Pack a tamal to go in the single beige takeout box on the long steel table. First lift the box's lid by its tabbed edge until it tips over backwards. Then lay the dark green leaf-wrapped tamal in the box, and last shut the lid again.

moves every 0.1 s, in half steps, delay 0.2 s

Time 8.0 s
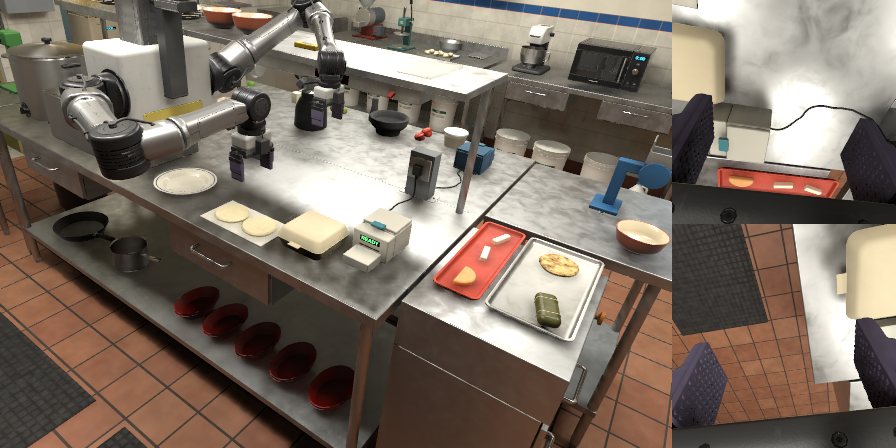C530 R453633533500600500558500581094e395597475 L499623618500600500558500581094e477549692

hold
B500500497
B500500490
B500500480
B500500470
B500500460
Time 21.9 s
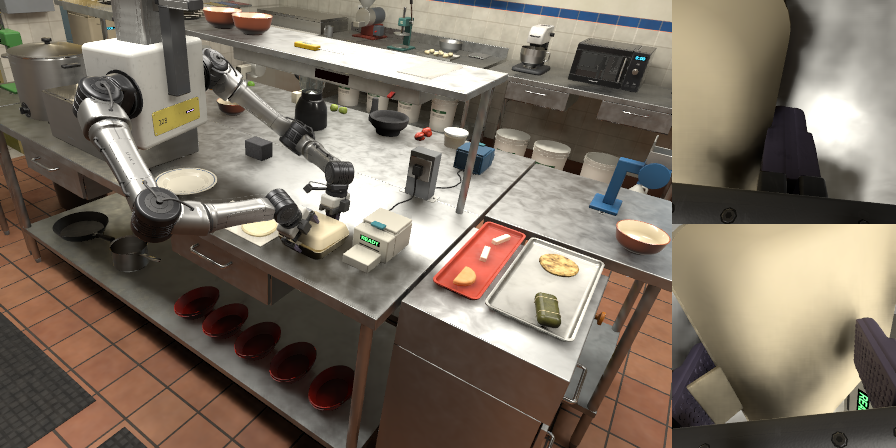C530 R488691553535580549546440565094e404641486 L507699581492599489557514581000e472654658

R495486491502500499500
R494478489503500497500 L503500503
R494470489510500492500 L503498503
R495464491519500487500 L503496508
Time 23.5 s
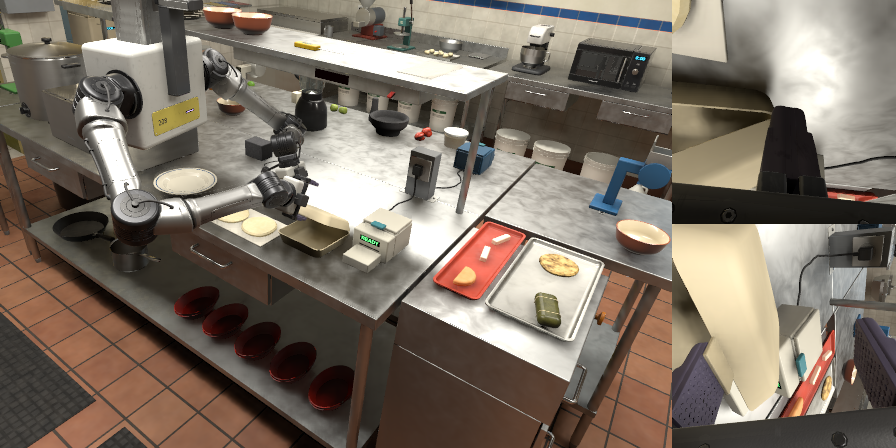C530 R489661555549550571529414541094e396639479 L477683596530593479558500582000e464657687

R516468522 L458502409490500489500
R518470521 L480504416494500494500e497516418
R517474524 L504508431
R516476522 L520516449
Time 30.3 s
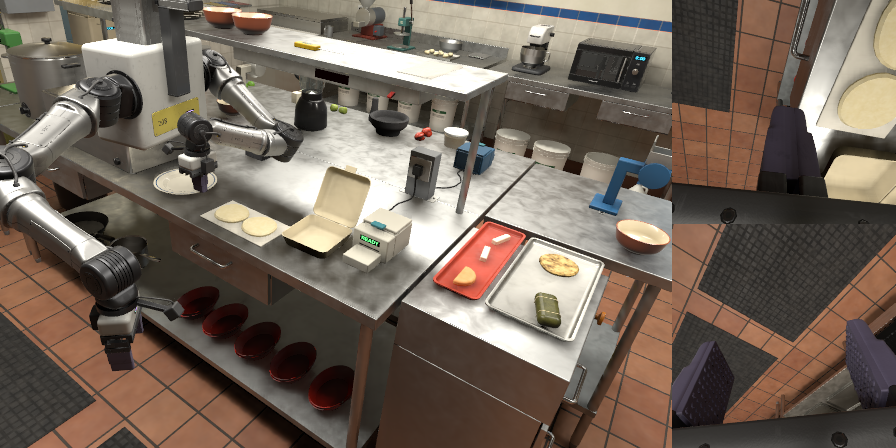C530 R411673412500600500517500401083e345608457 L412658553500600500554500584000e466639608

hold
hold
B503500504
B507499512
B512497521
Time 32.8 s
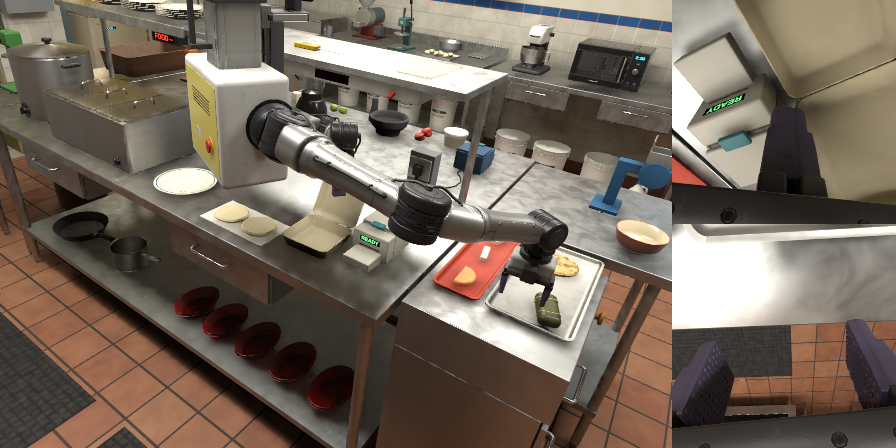C530 R626673475500600500590500456083e546608447 L513658559500600500464500593000e500639635

B510470548
B508475541
B506480533
B503485525
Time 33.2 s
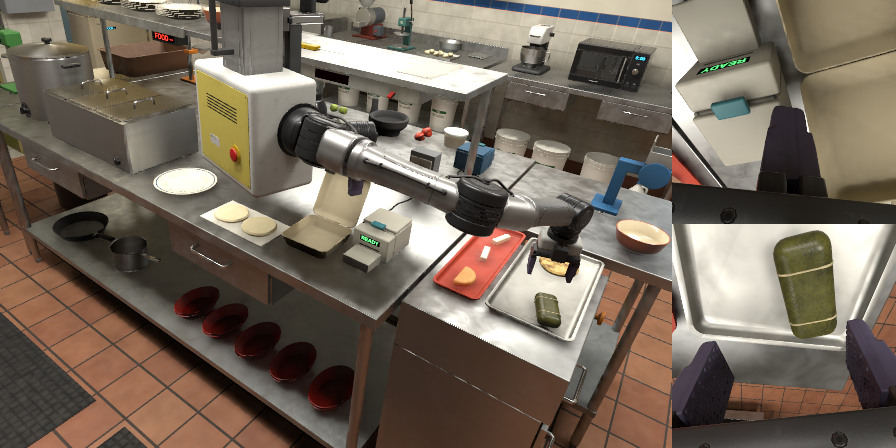C530 R651673499500600500596500472083e581608460 L525658562500600500448500586000e498639634

B502490517
B501496508
hold
hold
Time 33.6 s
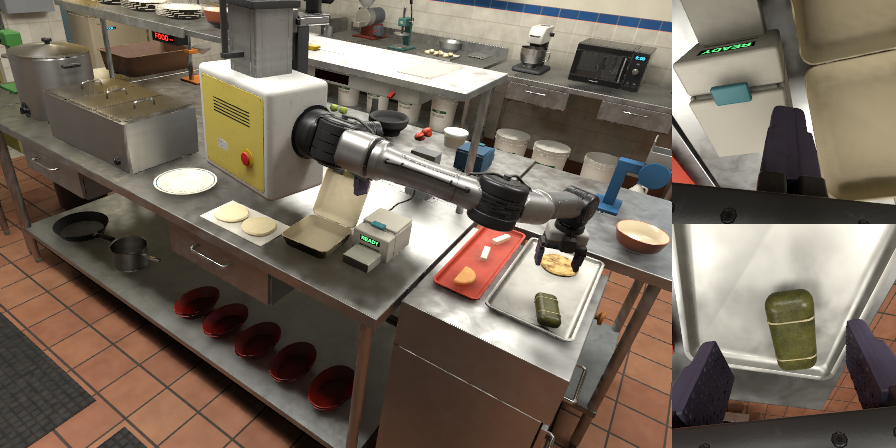C530 R657673507500600500597500477083e590608464 L527658563500600500444500583000e497639634

hold
hold
hold
hold
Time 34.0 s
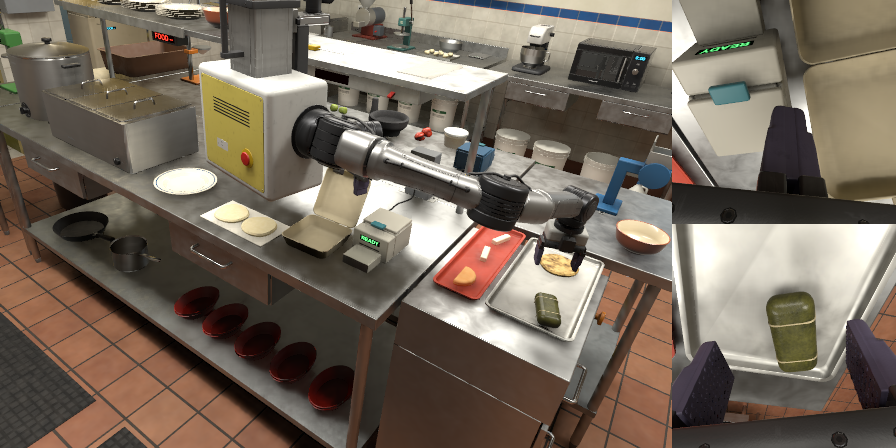C530 R656673507500600500597500477083e589608464 L527658563500600500444500583000e497639634

R500516506
R501532510
R500536513500498500500
R499528511
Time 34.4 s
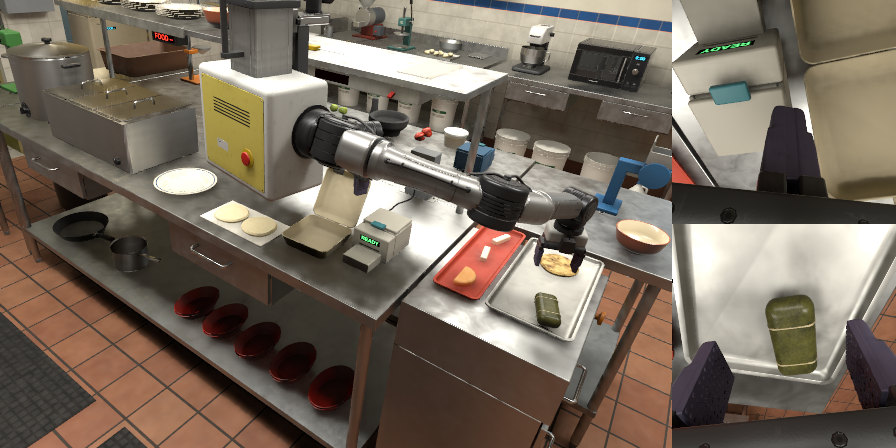C530 R656676508500600500597500477083e590608465 L527658563500600500444500583000e497639634

R500516506
R501506502
hold
hold
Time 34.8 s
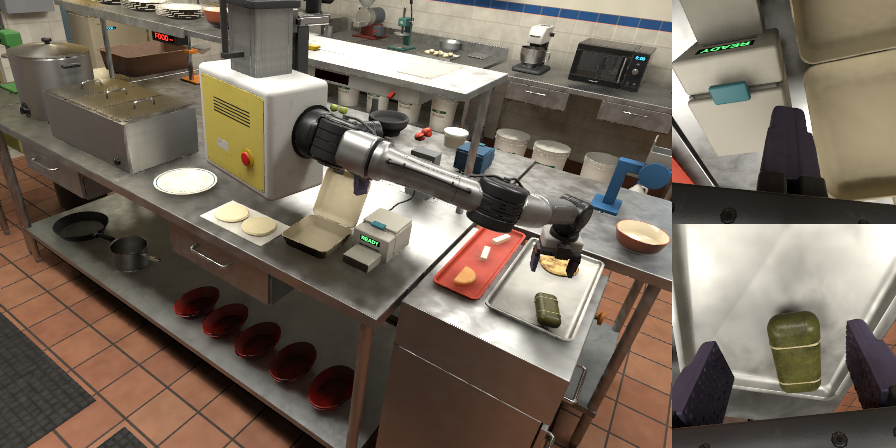C530 R657681510500600500598500478083e591611467 L527658563500600500444500583000e497639634

R496508482
R490520459
R485530438500502500500
R483538427
R487542437
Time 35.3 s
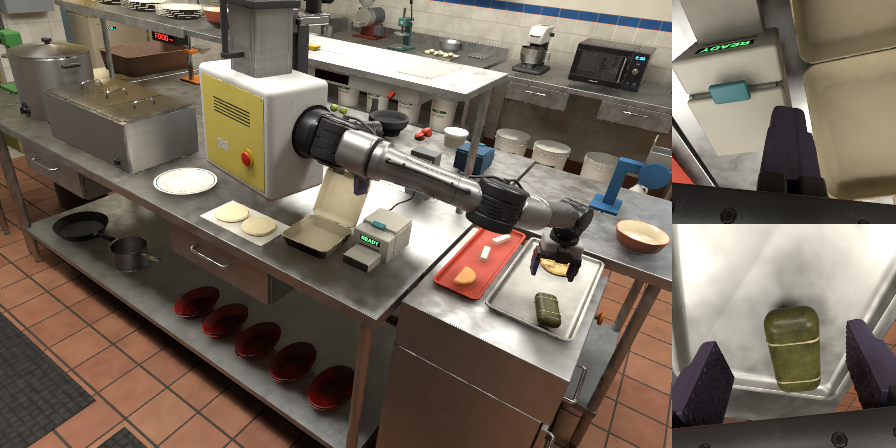C530 R655684504500600500598500478083e588611463 L527658563500600500444500583000e497639634

R491544455
R496546476
R497546491
R499544498
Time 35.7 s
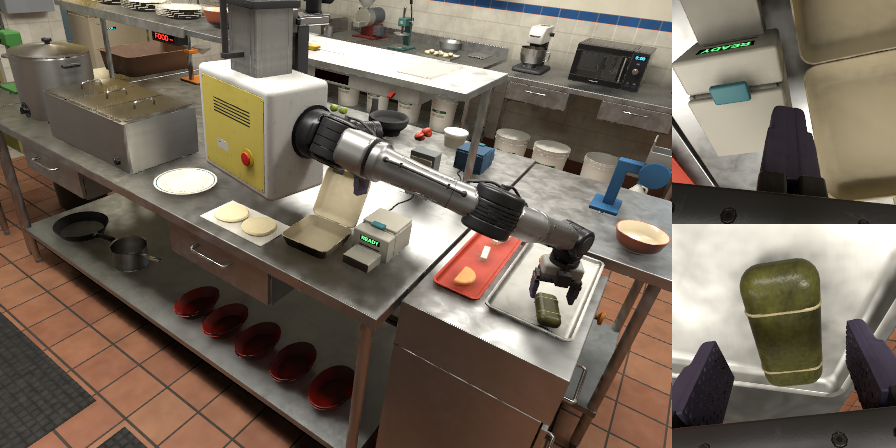C530 R653692493500600500597500477083e586611459 L527658563500600500444500583000e497639634

R500536500
R500520500
R500506500
hold
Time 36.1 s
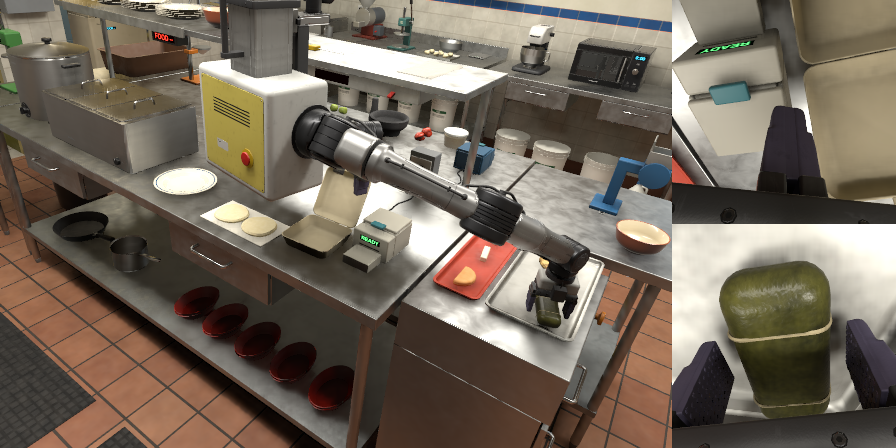C530 R652701491500600500597500477083e587616462 L527658563500600500444500583000e497639634

R500500500500500500496
hold
R500500500
hold
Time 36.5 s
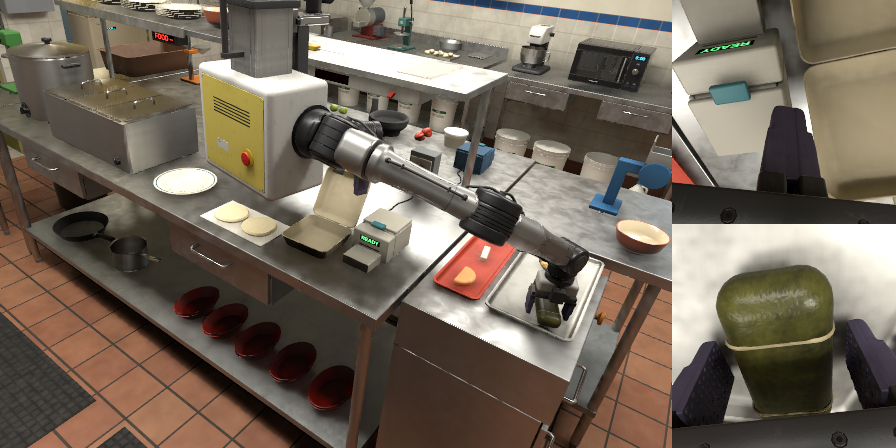C530 R652702491500600500597500477083e587616462 L527658563500600500444500583000e497639634

R500500500500500500496
hold
R500500500500500500496
hold
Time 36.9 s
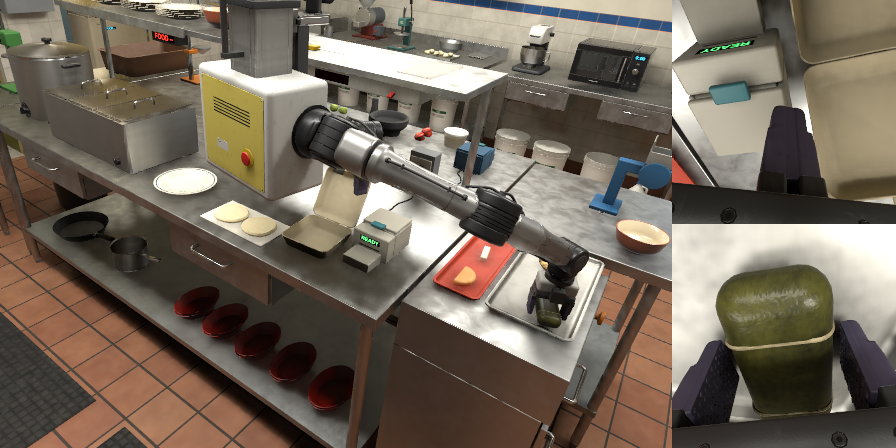C530 R652702491500600500597500477075e587616462 L527658563500600500444500583000e497639634

R500500500500500500496
hold
R500500500500500500496
hold
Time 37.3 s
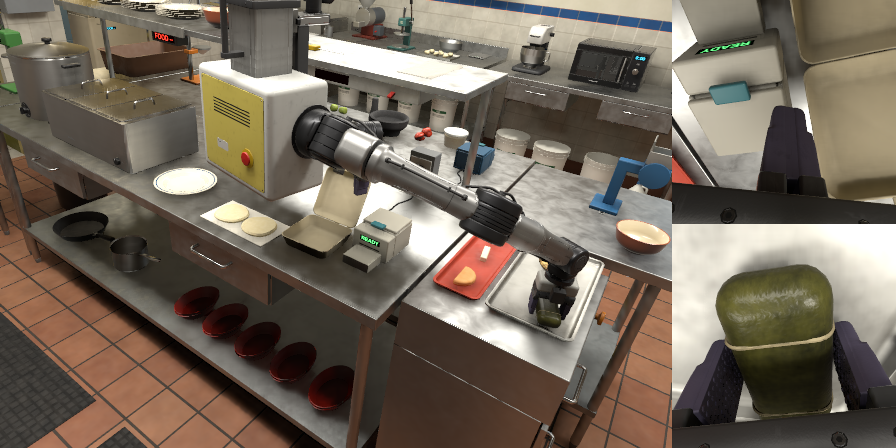C530 R652702491500600500597500477067e587616462 L527658563500600500444500583000e497639634

R500500500500500500496
hold
R500500500500500500496
hold
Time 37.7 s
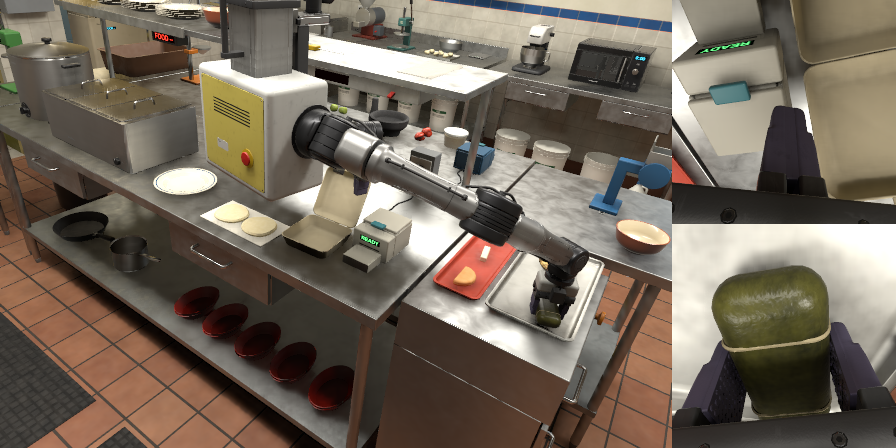C530 R653702491500600500597500477059e587616462 L527658563500600500444500583000e497639634

R500500500500500500496
hold
R500500500500500500496
R500500500500500500506
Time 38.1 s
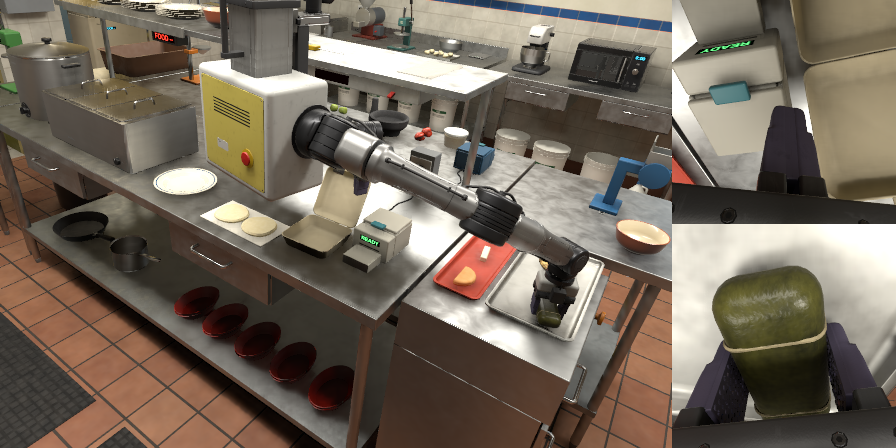C530 R653702491500600500597500477055e587616462 L527658563500600500444500583000e497639634

R500500500500500500506
R500500500500500500506
hold
R500496500
R500474500
R500442500
R495410504500494500500
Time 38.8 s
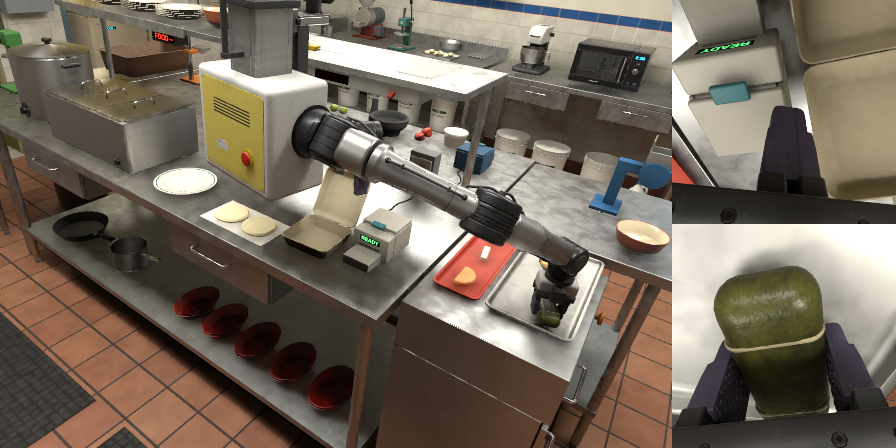C530 R652701491500600500597500477054e587616462 L527658563500600500444500583000e497639634

R482392510500486500500
R457402521501466502500
R435418531501446502500
R422438537500436500500
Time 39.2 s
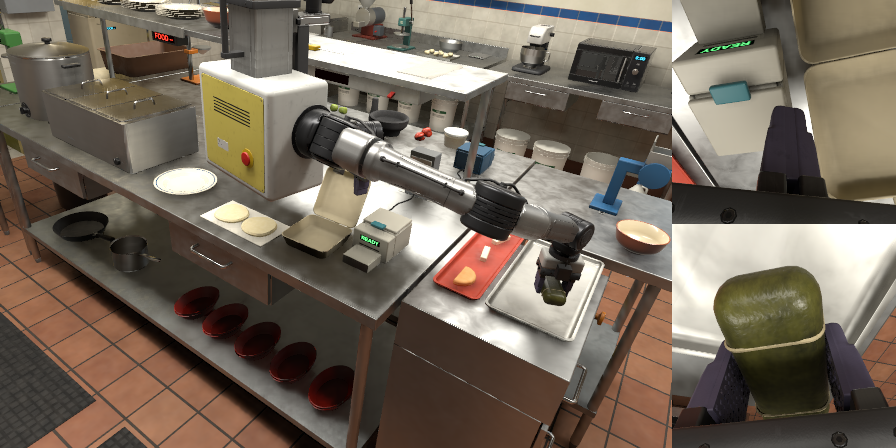C530 R650682493501600500599499485054e584608455 L527658563500600500444500583000e497639634

R417452541500434500500
R418466543499434503500
R418476543499434503500
R417488541501432502500
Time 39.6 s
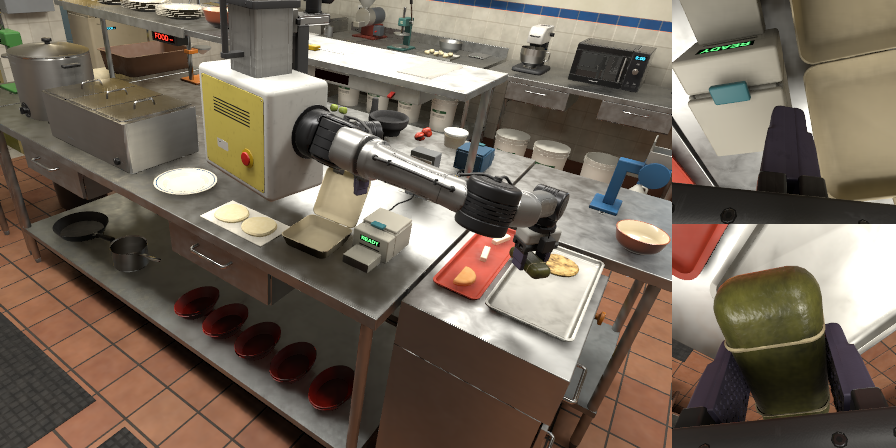C530 R630668502501600500593500537054e577600444 L527658563500600500444500583000e497639634

R415498542501432502500
R417504541501432502500
R421506540501436502500
R435506533500448500500
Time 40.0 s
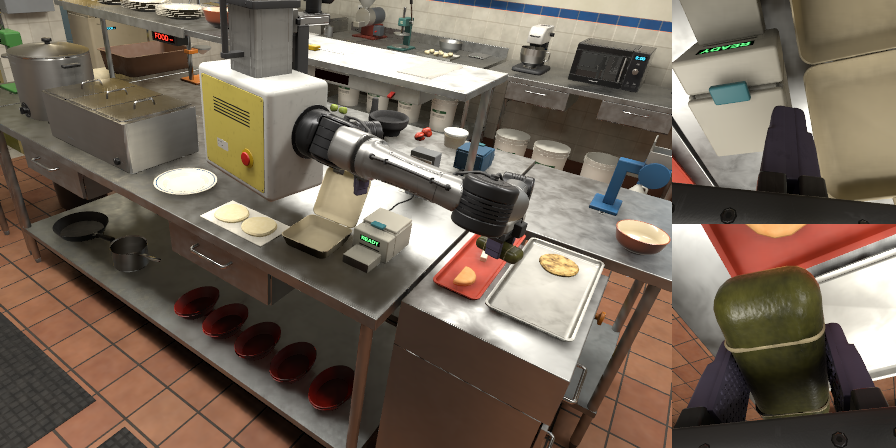C530 R615667510500600500568500573054e575599442 L527658563500600500444500583000e497639634

R453504523500462500500
R475502513501480502500
R491500505501494502500
hold
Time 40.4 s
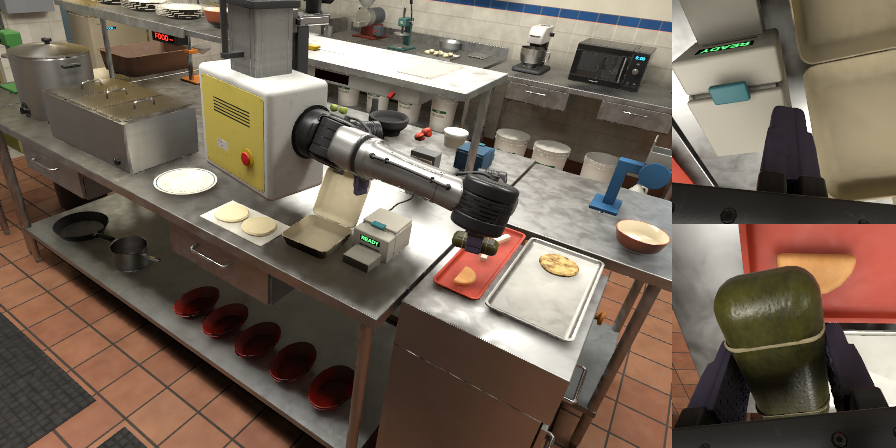C530 R602668516501600500539500592054e575599442 L527658563500600500444500583000e497639634

hold
B500502499
B499508498
B497516497
B495524495
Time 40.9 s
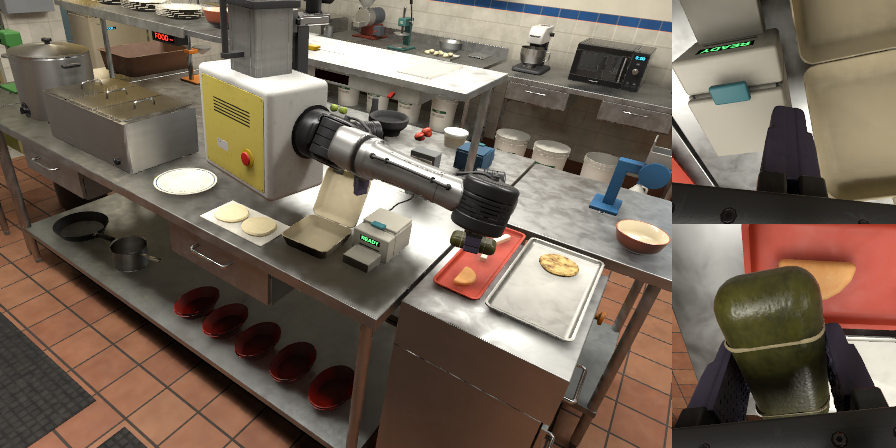C530 R602668516500600500538500592054e574599443 L527658563500600500444500583000e496639635

B494532493
B492540492
B490547490
B489552489
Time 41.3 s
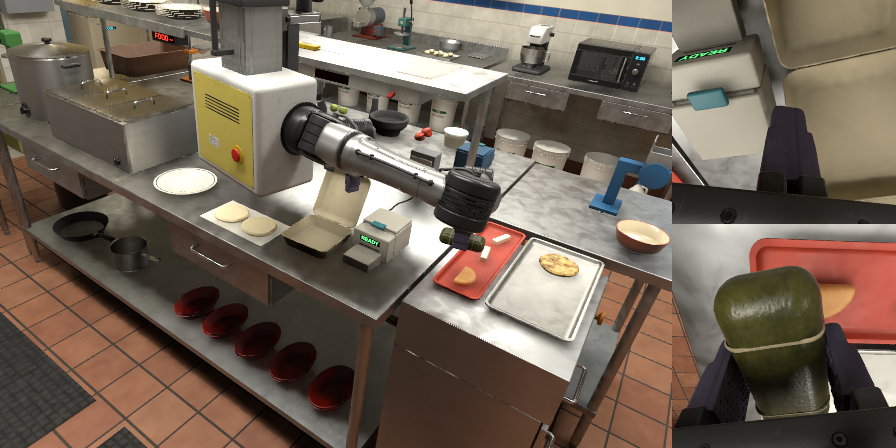C530 R593668520500600500539500592054e565599447 L519658568500600500445500583000e490639639

B488557488
B487561487
B485564486
B483567485
